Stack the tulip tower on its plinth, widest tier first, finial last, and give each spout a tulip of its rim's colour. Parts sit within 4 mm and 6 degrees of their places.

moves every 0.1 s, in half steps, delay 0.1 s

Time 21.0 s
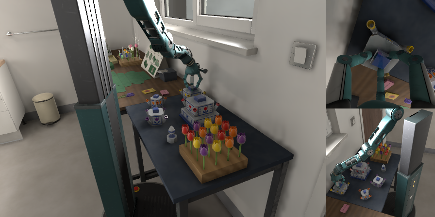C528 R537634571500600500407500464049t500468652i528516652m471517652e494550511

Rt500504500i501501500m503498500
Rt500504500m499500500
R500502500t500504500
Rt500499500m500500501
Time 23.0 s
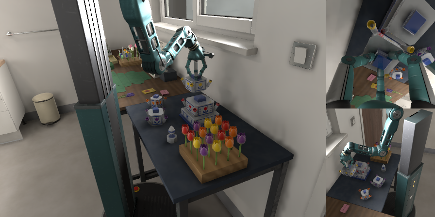C528 R538600532500600499407500463039t500476651i526515652m475514652e483568477

R506468402
R504486403500498500500
R502504413
R502514438502500500500
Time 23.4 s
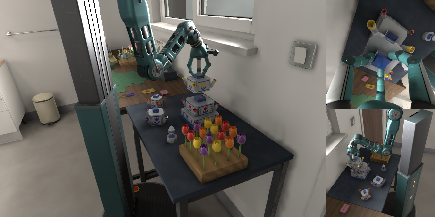C528 R539595511500600499407500462039t500476651i526515652m475514652e477570466

R502514466
R500508486
hold
hold
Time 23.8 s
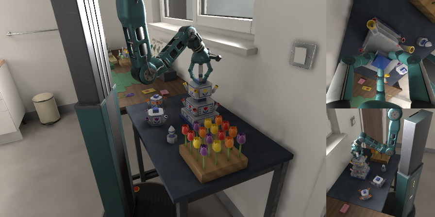C528 R539598504500600500407500462039t500476651i526515652m475514652e474570463

hold
R500506500500502500500
R500514500
R498518500
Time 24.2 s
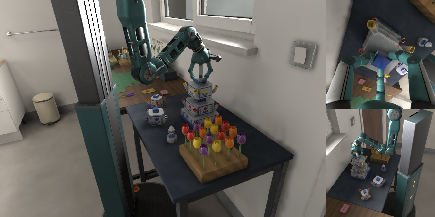C528 R539599504500600500407500463039t500476651i526515652m475514652e474570463

R498518502
R500516502
R500516500
R500514498
